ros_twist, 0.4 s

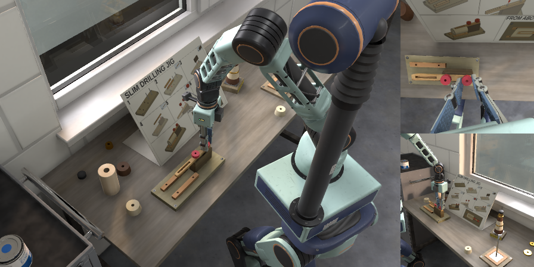R 350 179 107, 0 0 -100, 61 -79 0, 26. Base. Camera -426 662 1135, 59 -35 -73, -51 -86 0

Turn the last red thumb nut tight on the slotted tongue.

twist: {linear: {x: 0.002, y: 0.000, z: 0.000}, angular: {x: -0.01, y: 0.00, z: -0.48}}
gripper: {position: 0.017}
cmd_vel: {linear: {x: 0.000, y: 0.000}, angular: {z: 0.000}}
